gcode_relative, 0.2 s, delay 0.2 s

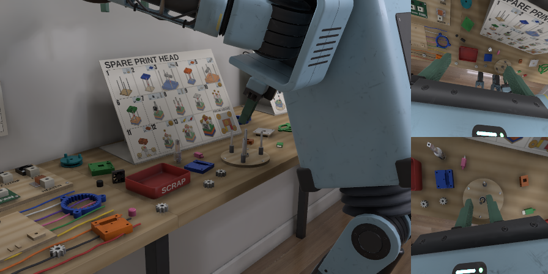R 297 -6 119, 37 14 -92, 34 -94 0, 29. L 487 229 409, 0 0 -100, 0 -100 0, 110. Base. Camera -385 927 429, 63 -71 -30, -75 -66 0

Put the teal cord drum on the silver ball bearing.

T2 G91 G1 X16.5 Y12.3 Z-41.5 A-0.1 B-1.2 C0.9 S98.6
